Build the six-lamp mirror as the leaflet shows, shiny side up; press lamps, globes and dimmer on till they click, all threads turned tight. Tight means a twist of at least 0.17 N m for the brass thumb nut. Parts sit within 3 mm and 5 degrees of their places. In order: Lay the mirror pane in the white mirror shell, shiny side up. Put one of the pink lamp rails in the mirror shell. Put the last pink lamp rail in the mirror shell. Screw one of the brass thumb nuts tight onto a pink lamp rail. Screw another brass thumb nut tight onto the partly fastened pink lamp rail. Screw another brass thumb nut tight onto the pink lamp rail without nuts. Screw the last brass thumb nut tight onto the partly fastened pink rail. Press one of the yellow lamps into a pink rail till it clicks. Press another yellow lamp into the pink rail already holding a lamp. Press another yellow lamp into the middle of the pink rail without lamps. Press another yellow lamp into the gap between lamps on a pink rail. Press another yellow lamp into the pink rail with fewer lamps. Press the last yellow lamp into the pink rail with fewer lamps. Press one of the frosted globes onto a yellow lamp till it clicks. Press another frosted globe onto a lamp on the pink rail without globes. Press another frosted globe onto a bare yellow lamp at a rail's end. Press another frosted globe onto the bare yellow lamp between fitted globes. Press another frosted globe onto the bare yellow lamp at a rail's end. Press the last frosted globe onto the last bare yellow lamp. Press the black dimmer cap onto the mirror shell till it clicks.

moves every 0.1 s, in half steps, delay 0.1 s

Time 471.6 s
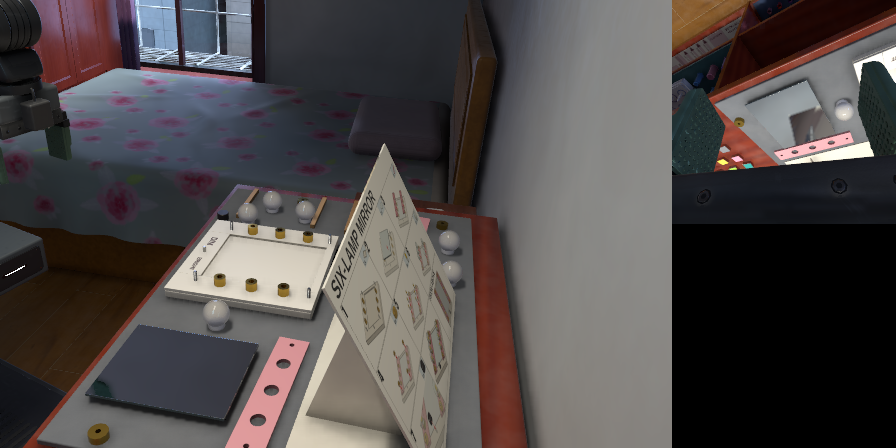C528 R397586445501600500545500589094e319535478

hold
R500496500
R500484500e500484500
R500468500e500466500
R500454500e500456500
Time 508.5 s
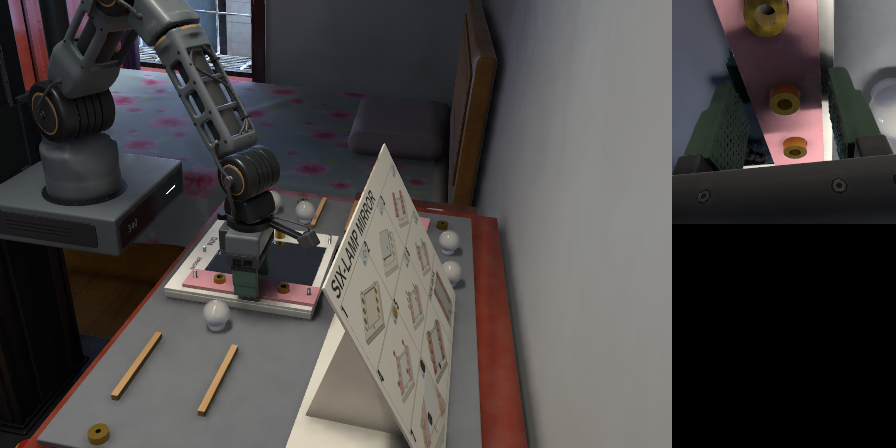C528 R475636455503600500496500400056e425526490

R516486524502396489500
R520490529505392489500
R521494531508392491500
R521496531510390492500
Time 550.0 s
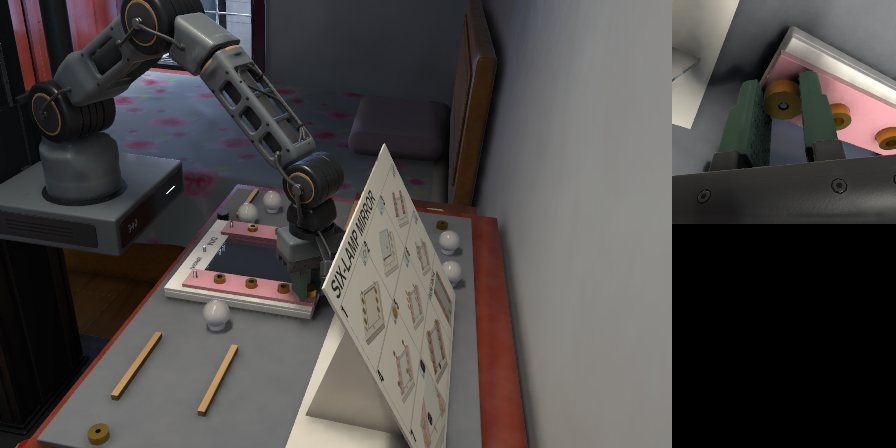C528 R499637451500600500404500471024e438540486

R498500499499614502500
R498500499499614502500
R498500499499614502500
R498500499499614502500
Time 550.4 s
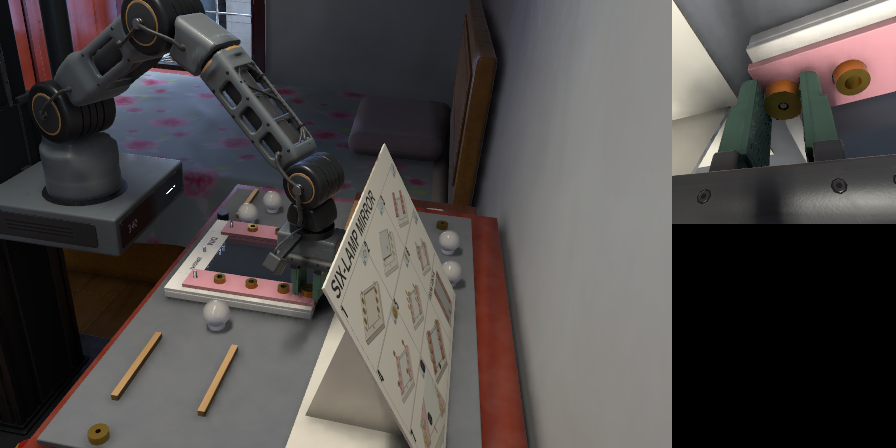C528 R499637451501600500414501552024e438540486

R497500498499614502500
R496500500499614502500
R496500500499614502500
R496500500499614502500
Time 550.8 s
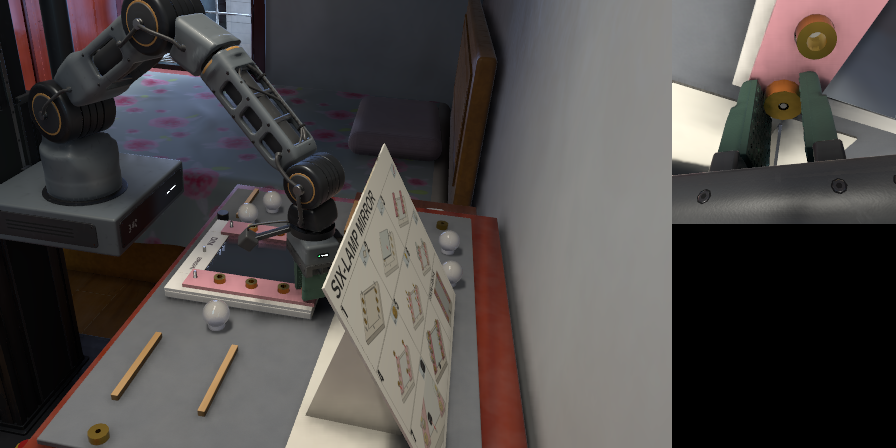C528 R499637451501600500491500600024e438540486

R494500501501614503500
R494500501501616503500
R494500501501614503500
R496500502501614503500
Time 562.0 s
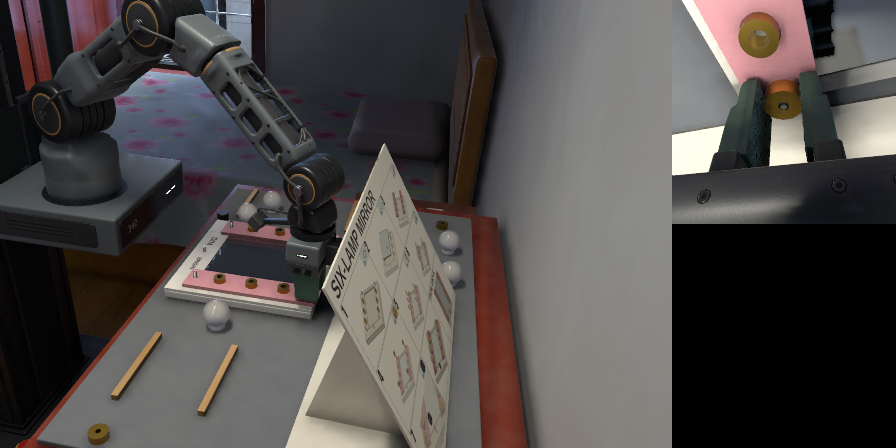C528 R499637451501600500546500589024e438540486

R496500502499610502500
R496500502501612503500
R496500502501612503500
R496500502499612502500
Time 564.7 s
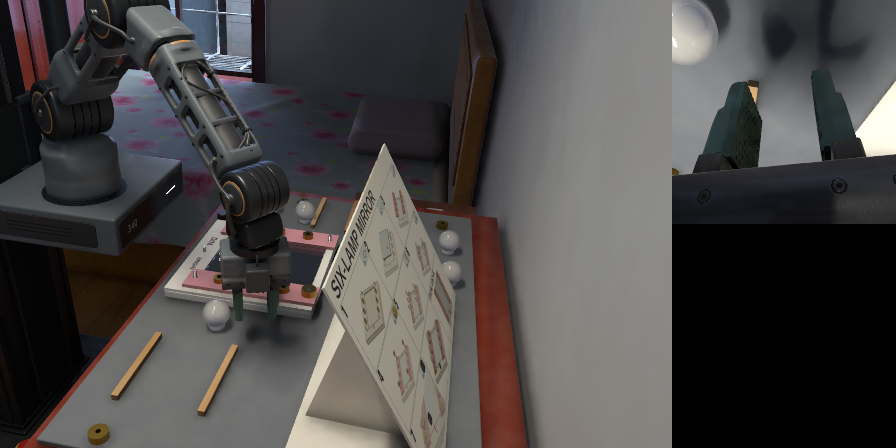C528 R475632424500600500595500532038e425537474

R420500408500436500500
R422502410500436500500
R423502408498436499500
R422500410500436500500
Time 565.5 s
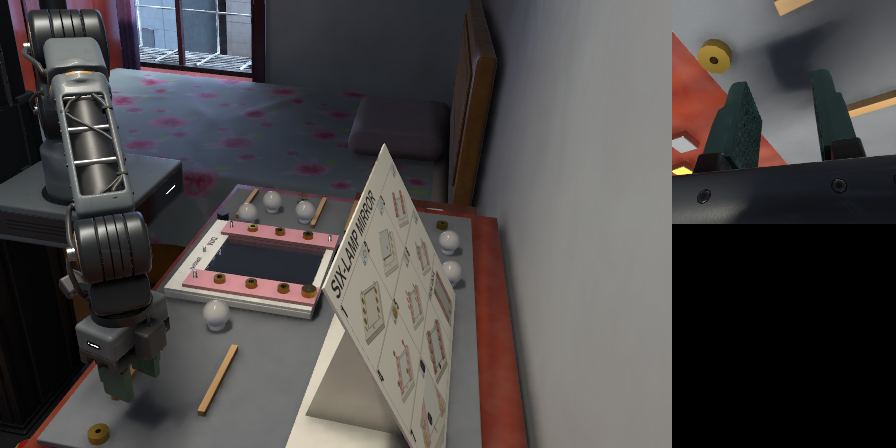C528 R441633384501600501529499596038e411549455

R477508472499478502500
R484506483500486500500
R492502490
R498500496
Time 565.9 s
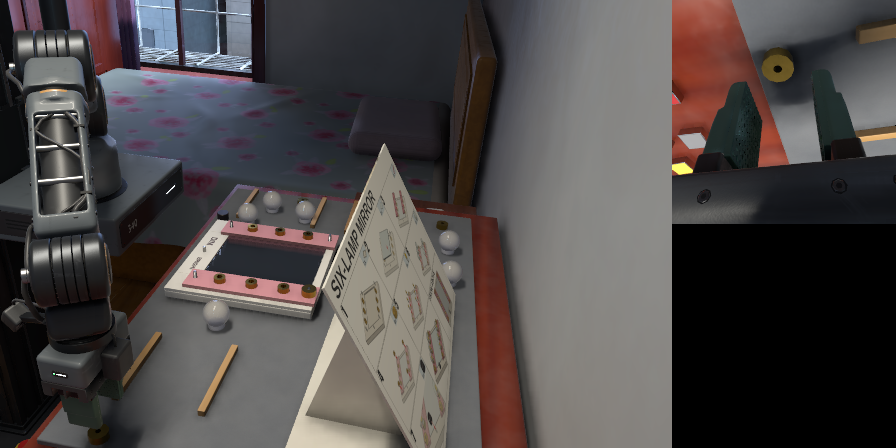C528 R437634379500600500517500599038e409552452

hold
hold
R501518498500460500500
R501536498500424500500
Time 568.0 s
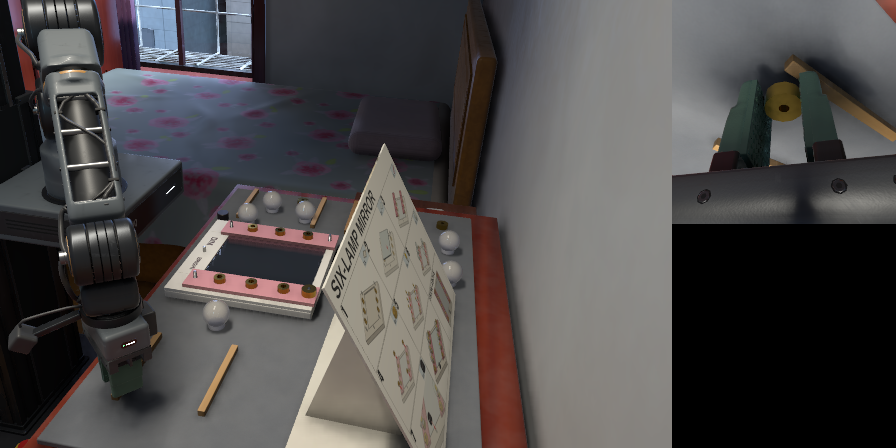C528 R442635405501600499424501565024e411537464

R519478625502432501500
R521478626502430501500
R521478626503430499500
R521478626503430499500
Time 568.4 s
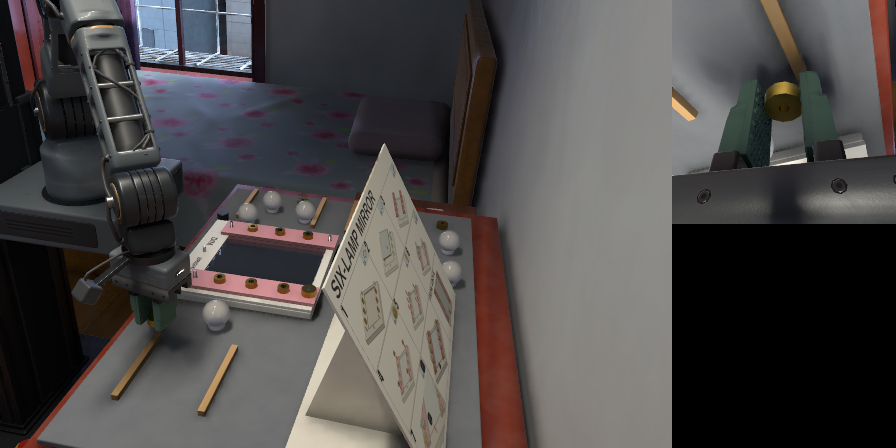C528 R446631429500600500403500526024e410524479

R520478623500432500500
R520480620500434500500
R517488598503446499500
R513494571503460499500
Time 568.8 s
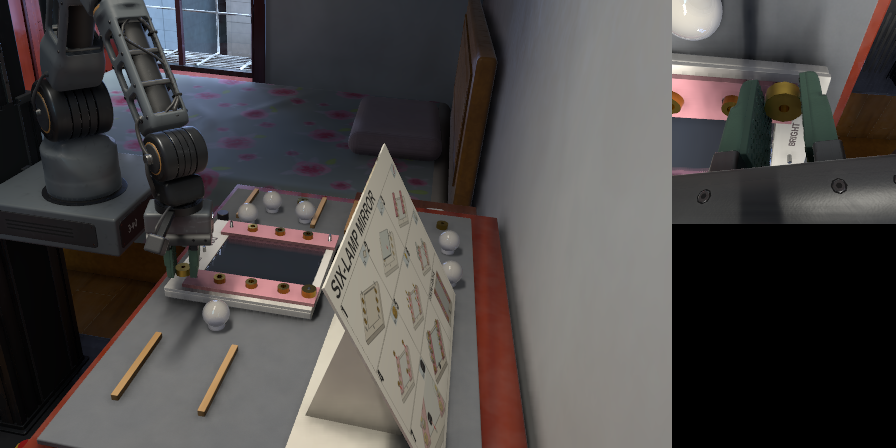C528 R449628453500600499402500480024e408516494

R507498542502474501500
R504500524502486501500
R503500511
R501500503500498500500
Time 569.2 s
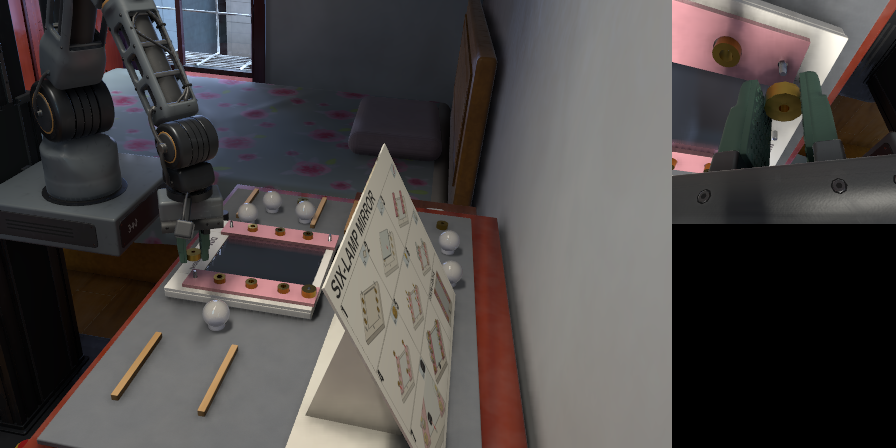C528 R450628459500600500405500468024e408515497

hold
hold
R500520500
R500536500
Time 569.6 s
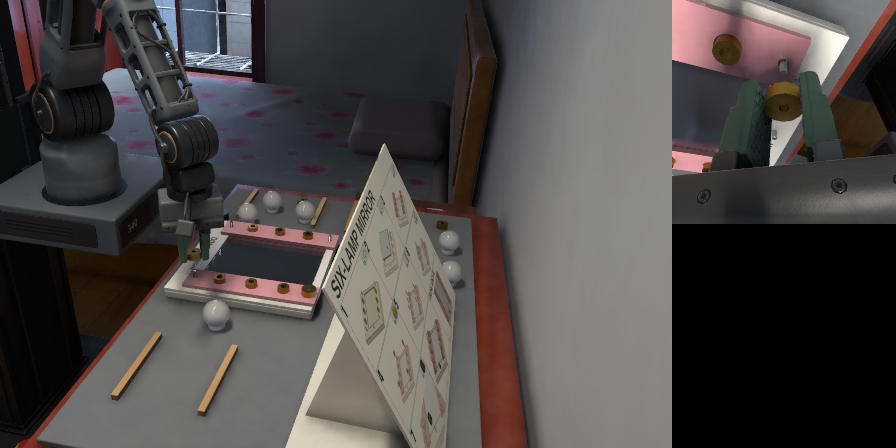C528 R450629459500600500405500467024e409516496

R501534498
R498520499
R498514499
R500512500
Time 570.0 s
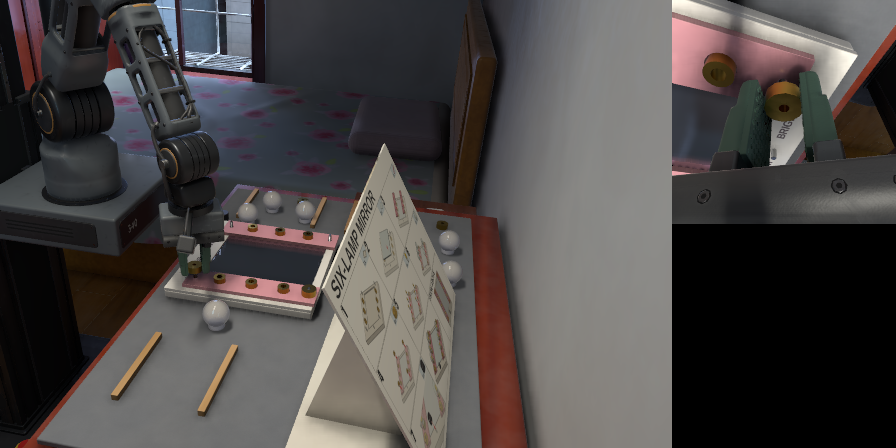C528 R450635459500600500405500467024e412518493

hold
hold
hold
R500504500
R500508500500508500500
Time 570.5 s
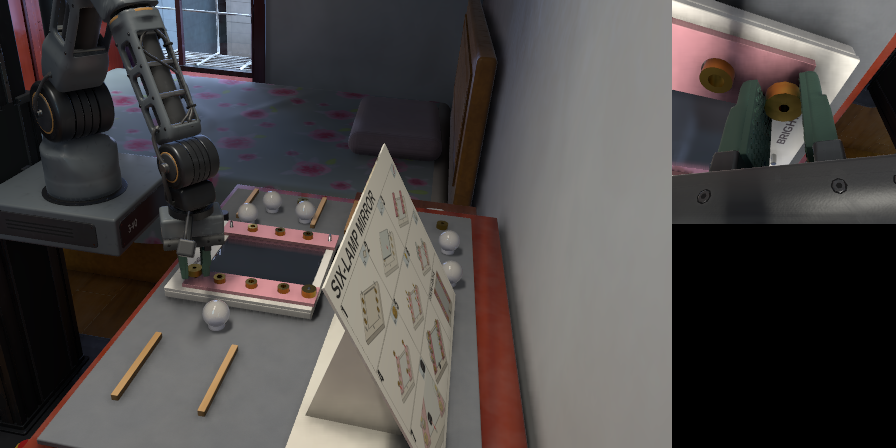C528 R450636459500600500405500467024e413519493

R500506500500548500500
R500502500500592500500
R500502500500614500500
R500502500500620500500
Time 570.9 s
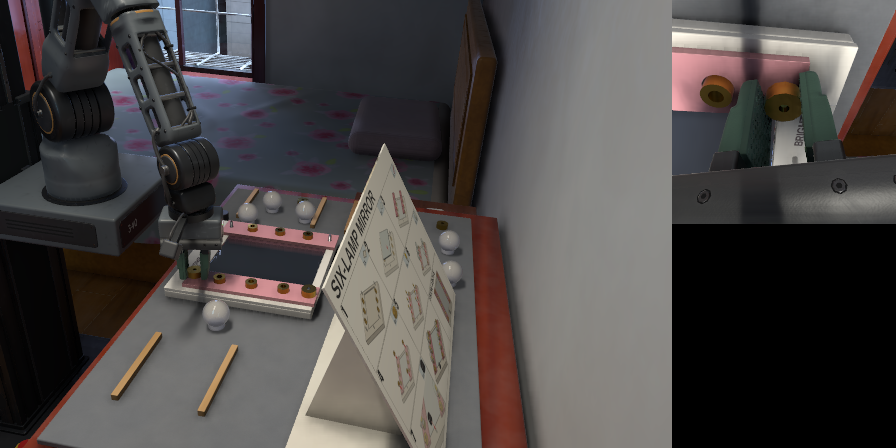C528 R450636459500600500401500511024e413519492

R500502500499620502500
R500502500499620502500
R500502500499620502500
R500502500499620502500
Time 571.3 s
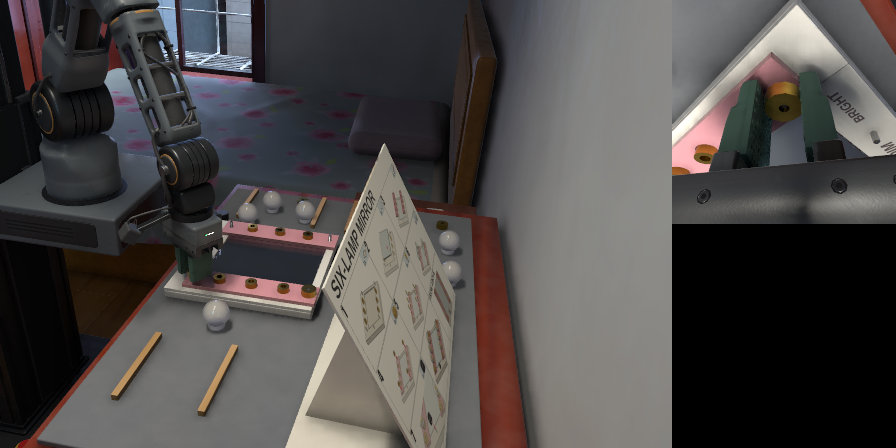C528 R450636459500600500445500584024e413519492

R500502500499620502500
R500502500500620500500
R500502500500620500500
R500502500499620502500
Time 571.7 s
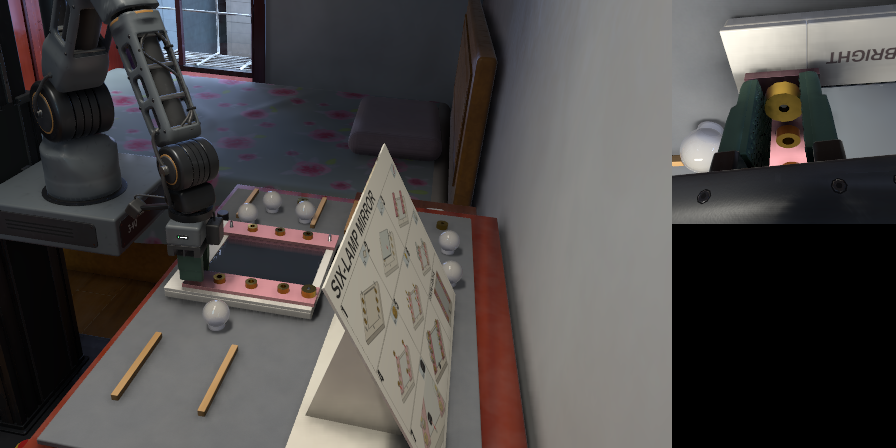C528 R450637459500600500539500592024e413519492

R500502500499618502500
R500502500499620502500
R500502500499620502500
R500502500499620502500
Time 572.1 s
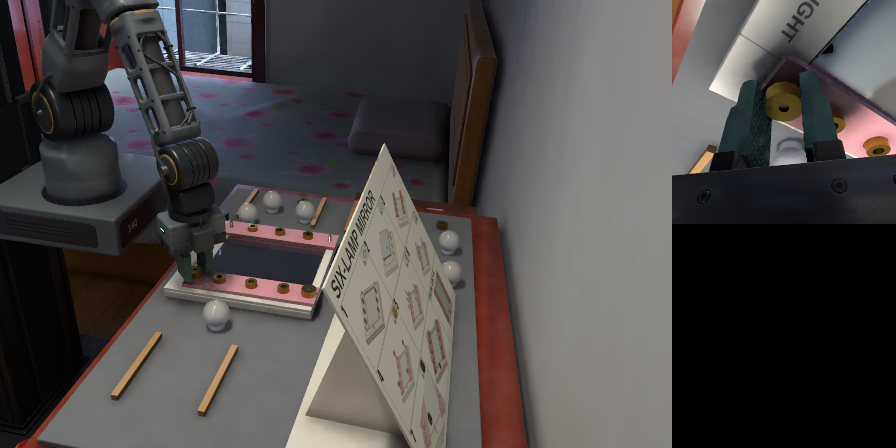C528 R450637459500600500596500530024e413519492

R500502500499620502500
R500502500499620502500
R500502500499620502500
R500502500499620502500
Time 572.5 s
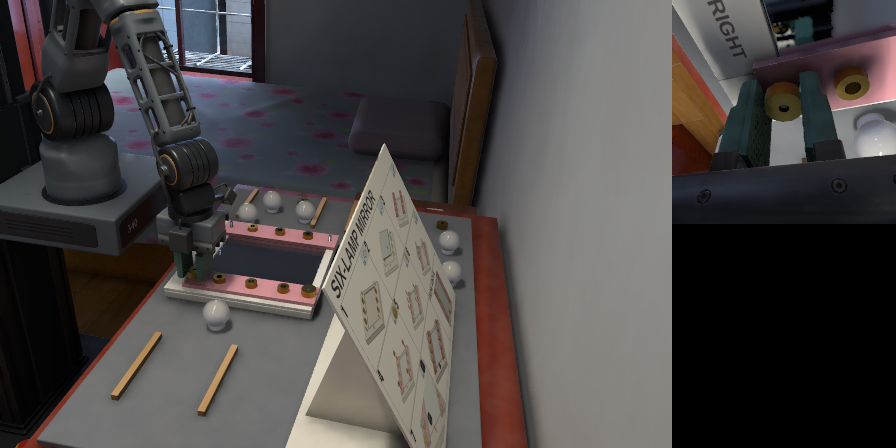C528 R450637459501600500589500455024e413519492

R499502502499620502500
R499502502499620502500
R499502502500620500500
R499502502500612500510
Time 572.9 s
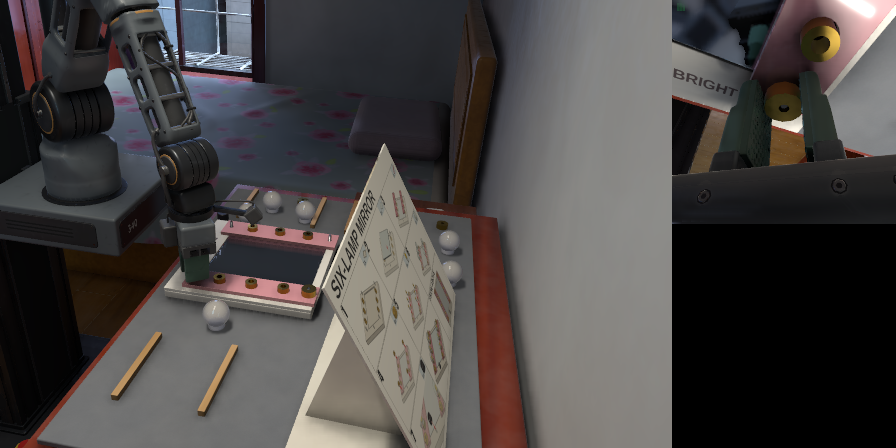C528 R450637459501600500512500401024e413519492

R499502502502570501506
R499502502502526501500
hold
hold
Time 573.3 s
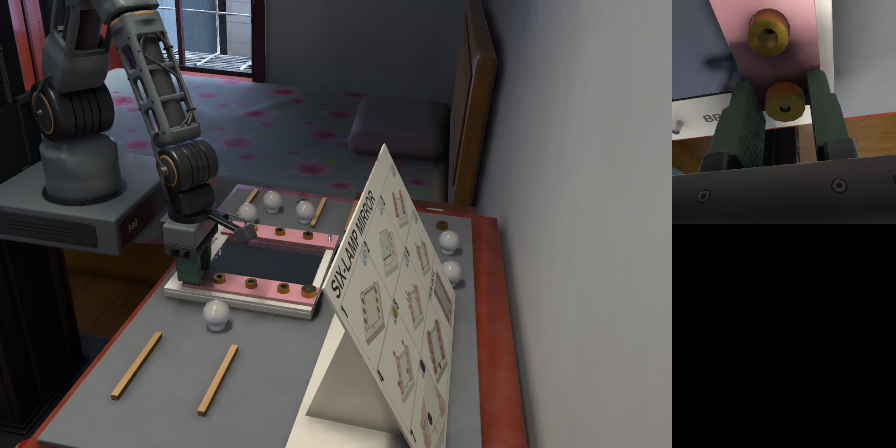C528 R450637459500600501481501402030e413519492

hold
R501500498500452500500
R501498498500404500500
R500498500500382500500
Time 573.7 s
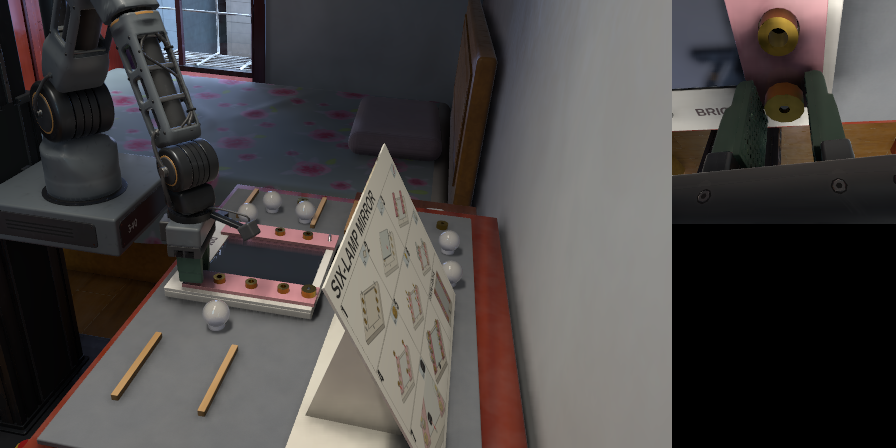C528 R450637459500600500525500403030e413519492

R500500500501380498500
R500500500501380498500
R500500500501382498500
R500500500500382500500
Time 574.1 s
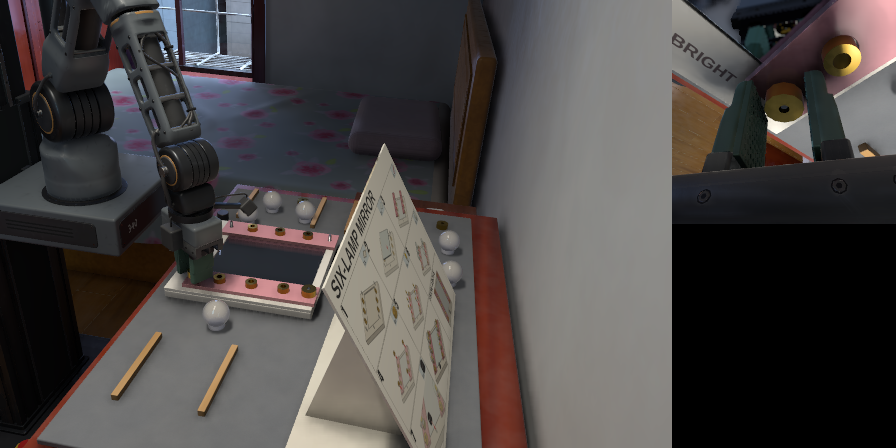C528 R450637459500600500585500448030e413519492

R500500500500382500500
R500500500500380500500
R500500500501380498500
R500500500501382498500
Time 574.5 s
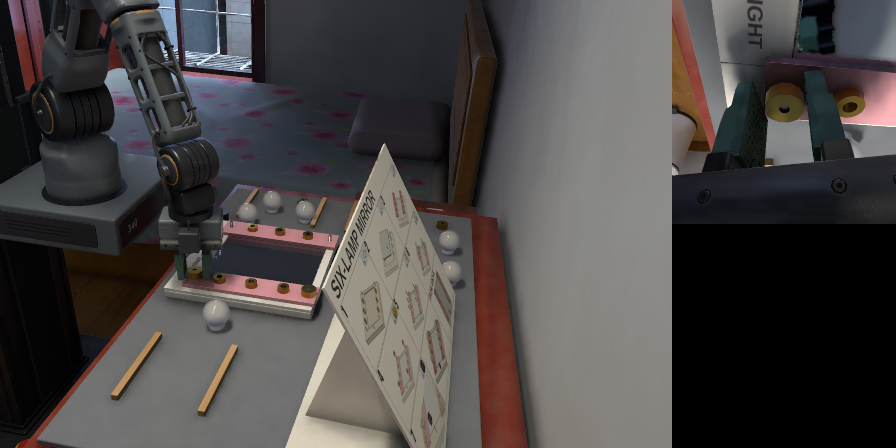C528 R450637459500600500595500532030e413519492

R500500500500382500500
R500500500500380500500
R500500500500380500500
R500500500500380500500
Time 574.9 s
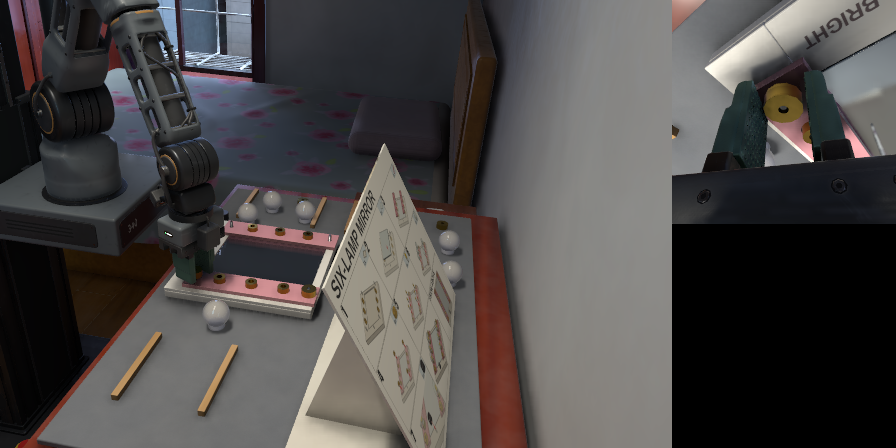C528 R450637459500600500537500593030e413519492

R500498500500382500500
R500498500502382501500
R500500500502382501500
R500502500501380498500
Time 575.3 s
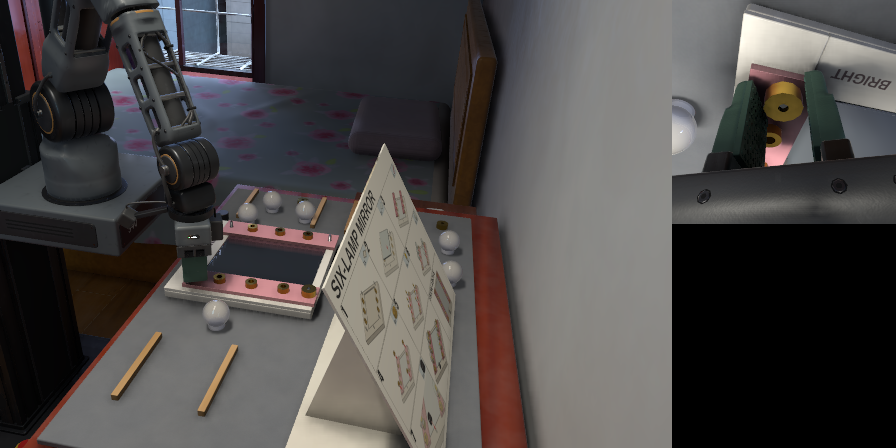C528 R450637459500600500453500588030e413519492

R500500500501380498500
R500498500500380500500
R500500500500382500500
R500500500501382498500
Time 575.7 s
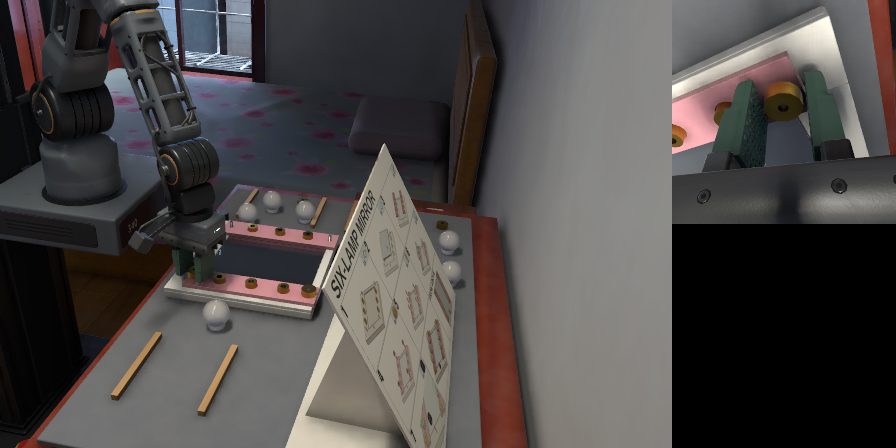C528 R450637459500600500402500520030e413519492

R500500500501390498485
R500500500500428500500
hold
R500500500500496500500
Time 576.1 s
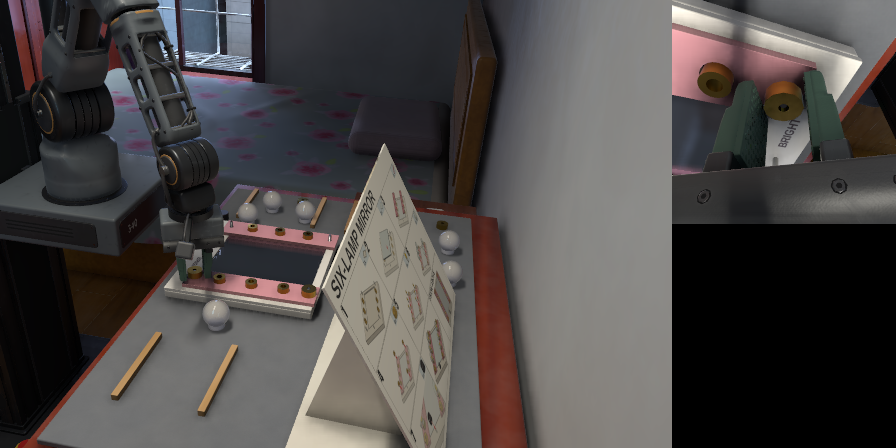C528 R450637459500600500405500468024e413519492

hold
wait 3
R500500500500548500500
R500500500500596500500
R500500500500618500500
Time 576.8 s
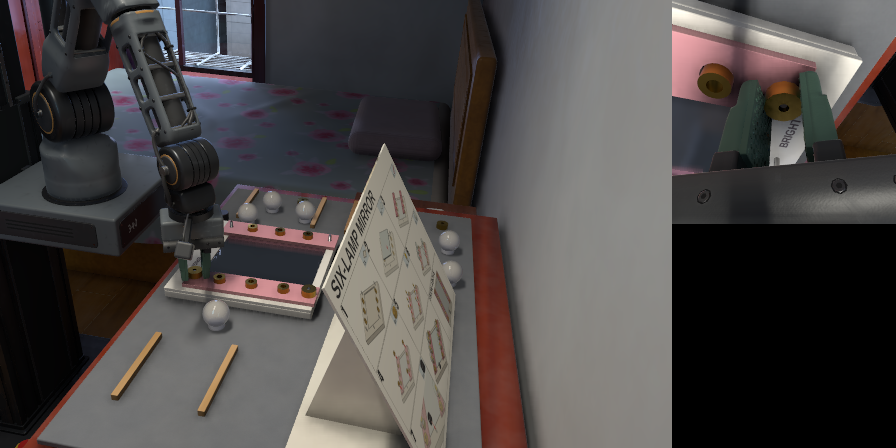C528 R450637459500600500400500501024e413519492

R498500499499620502500
R498500499499620502500
R498500499499618502500
R498500499499618502500
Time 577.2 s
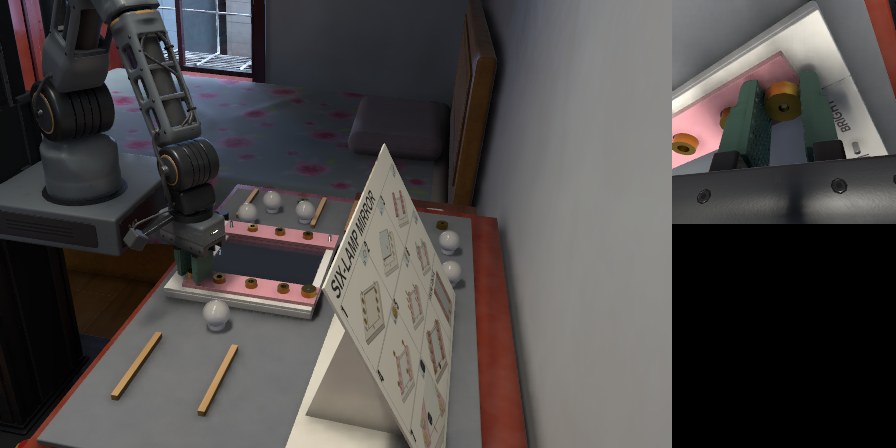C528 R451637459500600500428500570024e413519492

R498500499499620502500
R497500501499620502500
R497500501499618502500
R497500501499618502500
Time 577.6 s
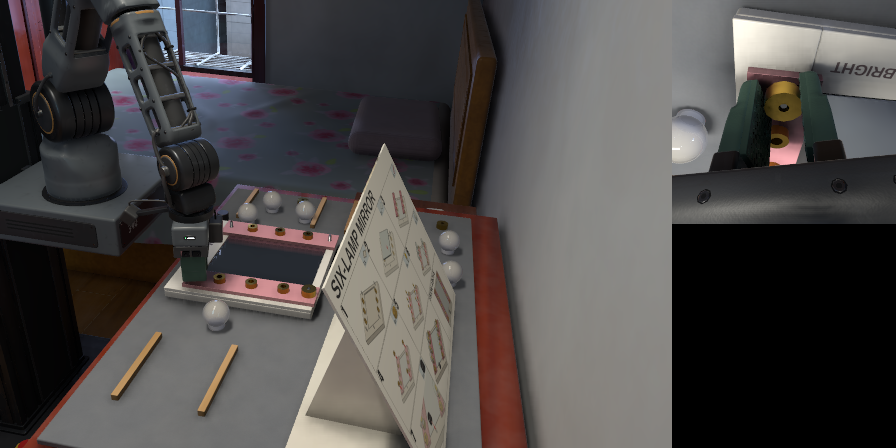C528 R451637459500600500507500600024e413519492

R497500501499620502500
R497500501499620502500
R499500502499618502500
R499500502499618502500
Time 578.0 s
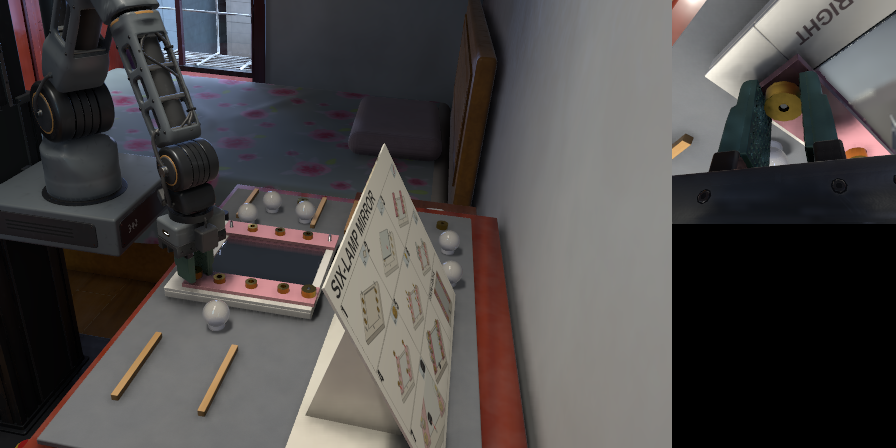C528 R451637459501600500581500558024e413519492

R499500502499620502500
R499500502499618502500
R499500502499618502500
R499500502502620501500
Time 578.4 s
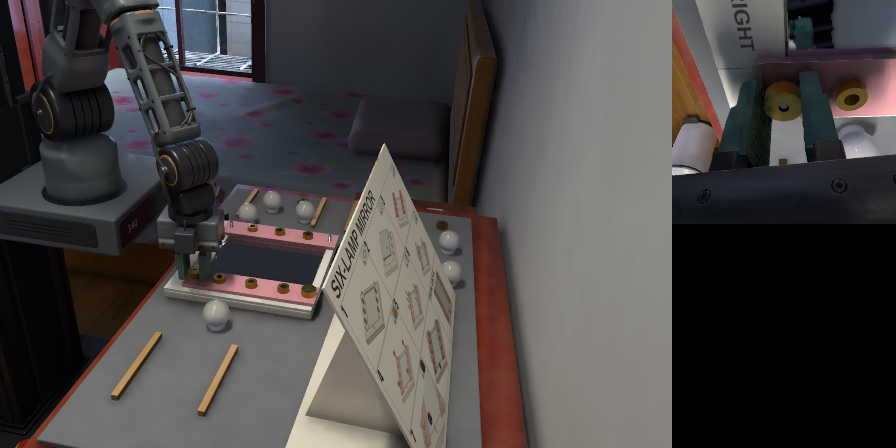C528 R450637459500600499594499465024e413519492

R499500502502620501500
R499500502499618502500
R499500502499618502500
R499500502500618500500
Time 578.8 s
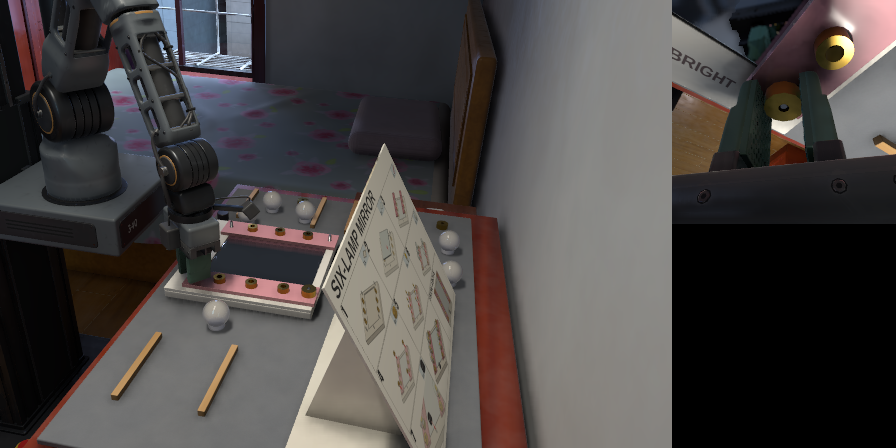C528 R450637459500600500534500406024e413519492

R500500500500612500510
R500500500500572500506
hold
R500500500500504500500
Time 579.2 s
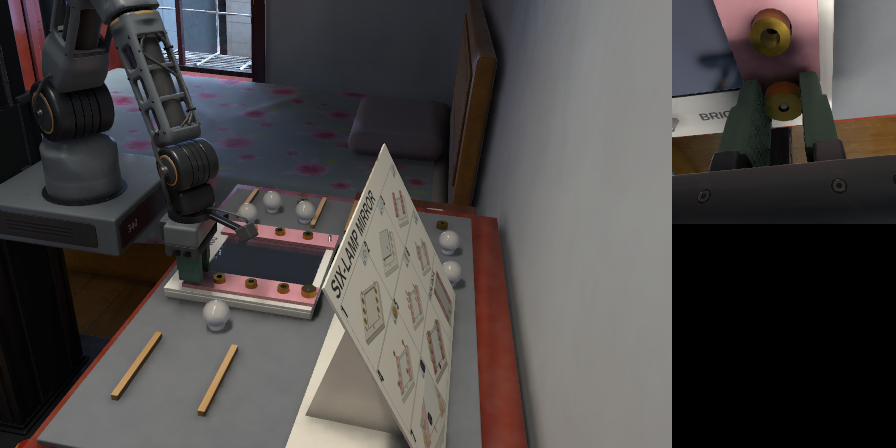C528 R450637459500600500481500402024e413519492

hold
hold
hold
hold
R500498500500452500500
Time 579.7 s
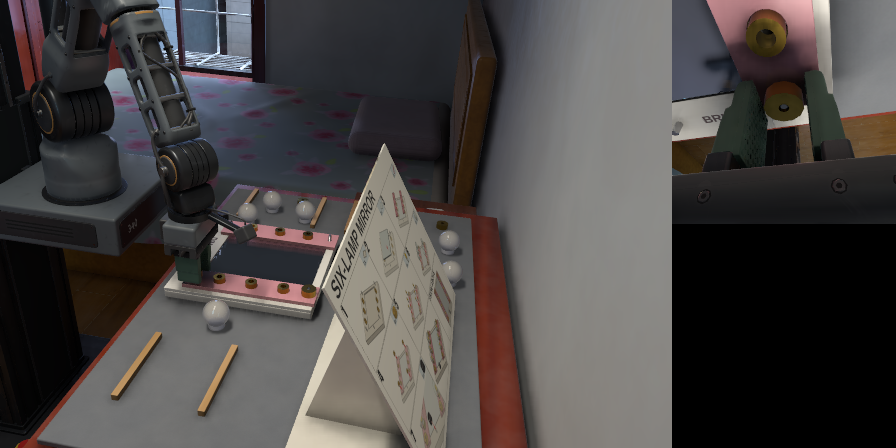C528 R450637459500600500481500402030e413519492

R500498500500402500500
R500500500500382500500
R500500500500382500500
R500500500502380501500
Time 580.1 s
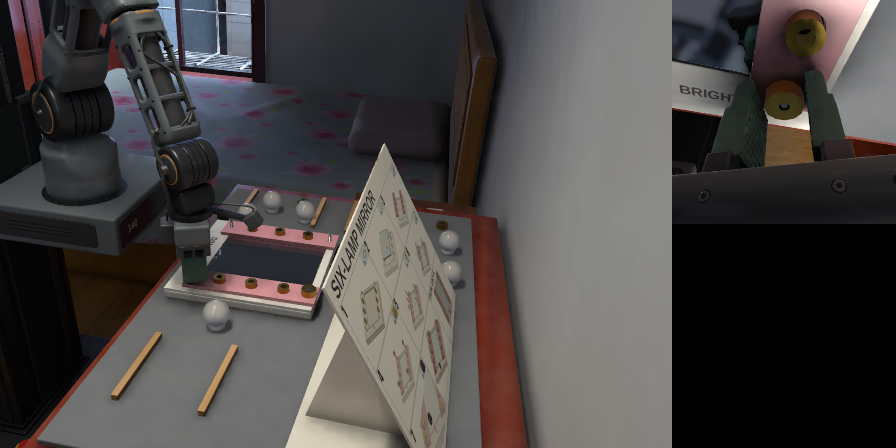C528 R450637459500600500545500411030e413519492

R500500500503380499500
R500500500501380498500
R500500500501382498500
R500500500500380500500
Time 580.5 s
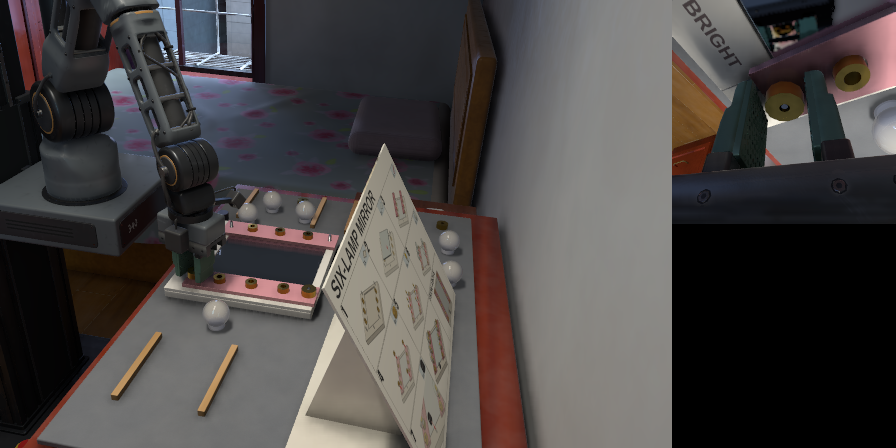C528 R450637459500600500599500488030e413519492

R500500500500380500500
R500500500500382500500
R500500500500382500500
R500500500501380498500
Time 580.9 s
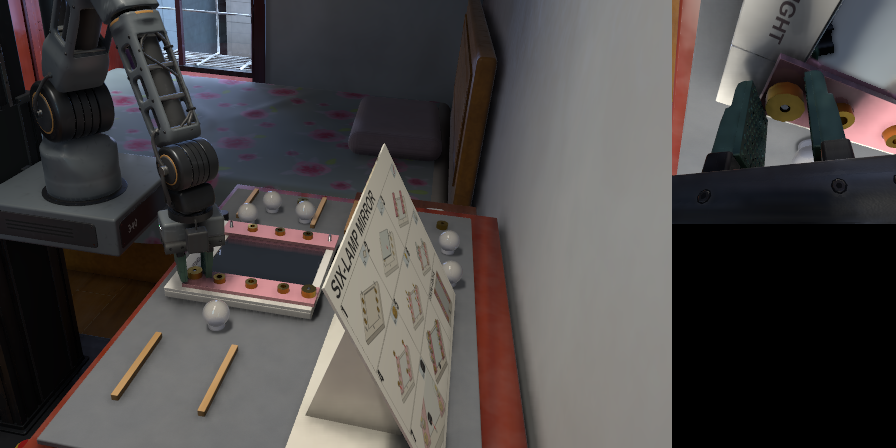C528 R450637459500600500580500560030e413519492

R500500500503382499500
R500500500500382500500
R500500500500380500500
R500500500500380500500
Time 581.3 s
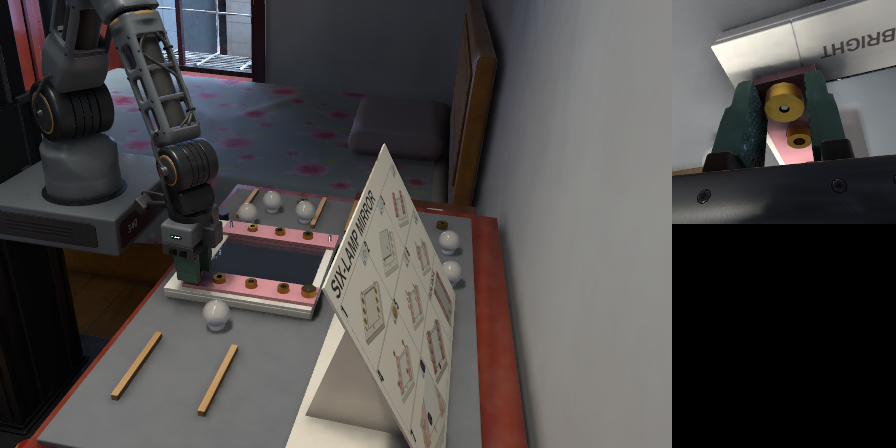C528 R450637459500600500505500600030e413519492

R500500500500382500500
R500500500501380498500
R500500500501380498500
R500500500500382500500
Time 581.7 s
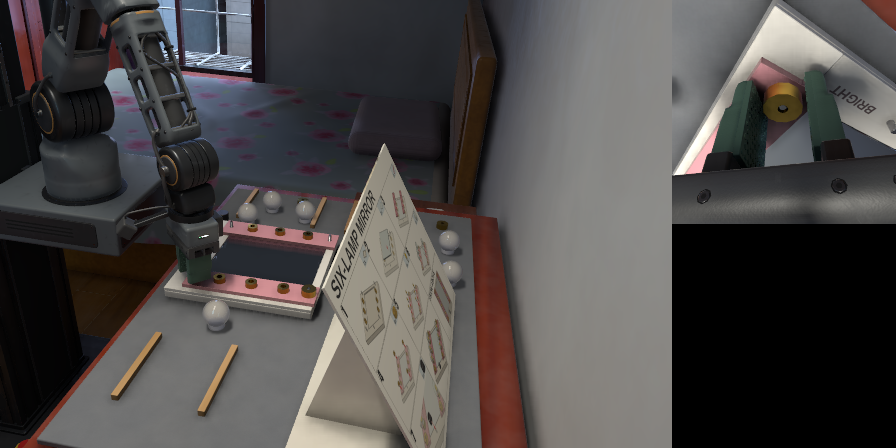C528 R450637459500600500427500568030e413519492

R500500500500382500500
R500500500500382500500
R500500500501388498485
R500500500500428500500
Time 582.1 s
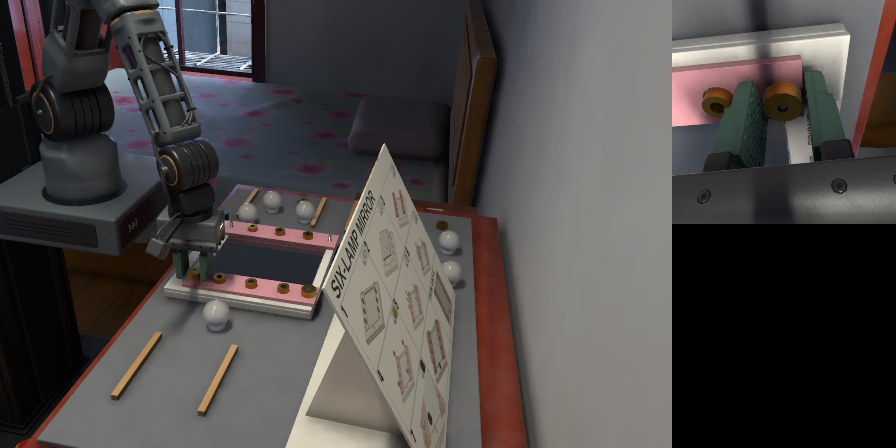C528 R450637459500600500401500488030e413519492

R500500500500474500500
R500500500500496500500
hold
hold
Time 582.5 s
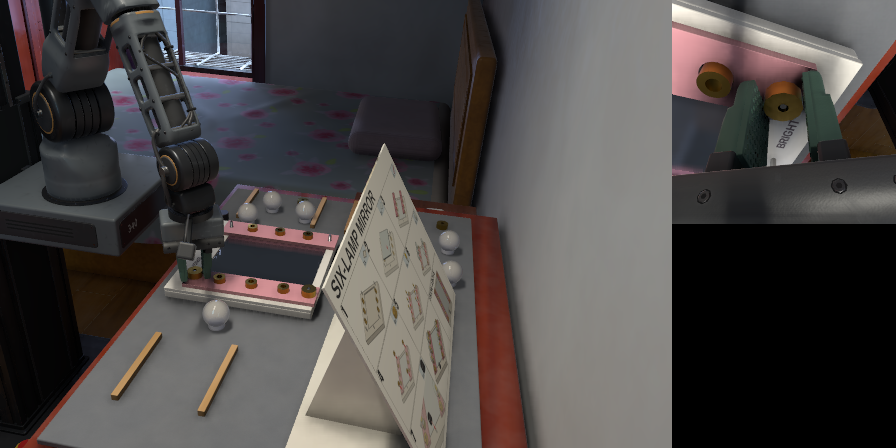C528 R450637459500600500406500467024e413519492

hold
hold
R500500500500548500500
R500500500500598500500
R500500500500618500500
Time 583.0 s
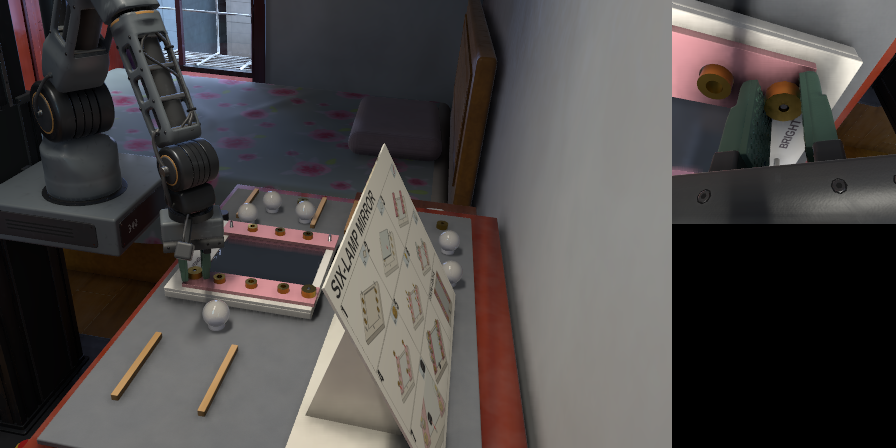C528 R450637459500600500401500490024e413519492

R500500500499618502500
R498500499499618502500
R498500499500620500500
R498500499500620500500
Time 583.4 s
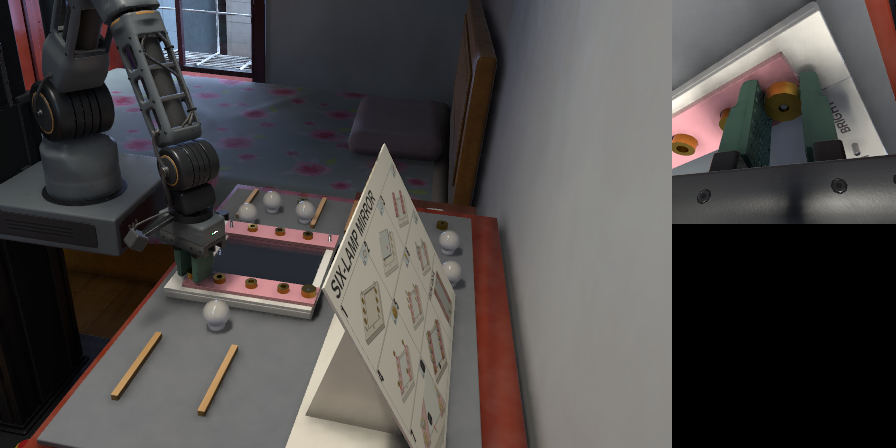C528 R451637459500600500428500570024e413519492

R498500499499618502500
R497500501499618502500
R497500501499620502500
R497500501499620502500
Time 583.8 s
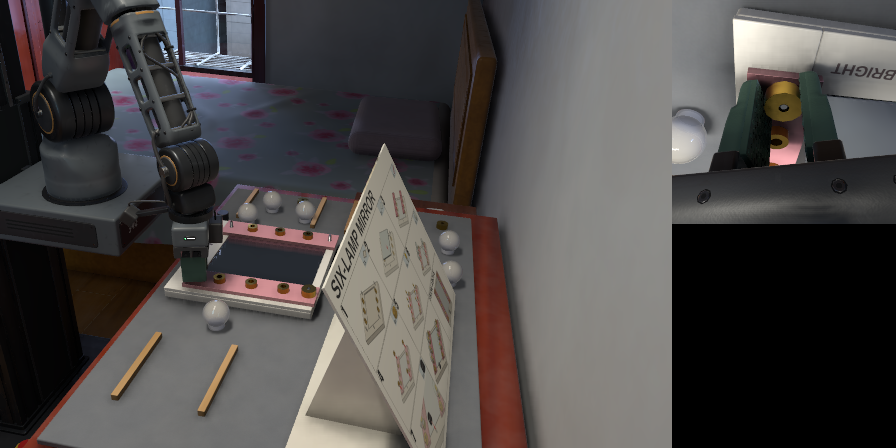C528 R451637459501600500507500600024e413519492

R497500501499618502500
R497500501499618502500
R499500502501620503500
R499500502501620503500
